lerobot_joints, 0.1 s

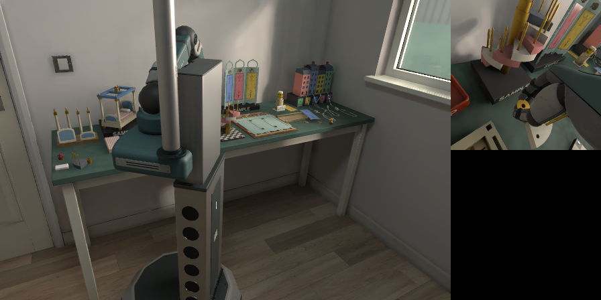R joints 90 55 84 3 28, 93 -690 881, 28 -8 -96, -37 -93 -3, 17, tips 15 30 124, 21 61 125, 4 63 125. Torso joints 672. Base. Camera -396 948 1479, 19 -87 -45, -97 -23 3
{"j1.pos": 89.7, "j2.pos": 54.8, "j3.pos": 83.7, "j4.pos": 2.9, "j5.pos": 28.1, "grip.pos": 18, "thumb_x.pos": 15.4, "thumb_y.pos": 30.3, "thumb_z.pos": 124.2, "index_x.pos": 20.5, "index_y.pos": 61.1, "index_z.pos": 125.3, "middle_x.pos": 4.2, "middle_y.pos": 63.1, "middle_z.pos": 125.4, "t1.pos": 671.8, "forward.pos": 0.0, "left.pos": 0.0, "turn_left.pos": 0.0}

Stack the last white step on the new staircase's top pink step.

{"j1.pos": 91.1, "j2.pos": 46.4, "j3.pos": 92.7, "j4.pos": 2.6, "j5.pos": 28.1, "grip.pos": 2, "thumb_x.pos": 17.3, "thumb_y.pos": 52.6, "thumb_z.pos": 116.5, "index_x.pos": 20.0, "index_y.pos": 47.2, "index_z.pos": 120.3, "middle_x.pos": 4.7, "middle_y.pos": 54.5, "middle_z.pos": 122.2, "t1.pos": 671.8, "forward.pos": -0.2, "left.pos": 0.0, "turn_left.pos": 0.0}
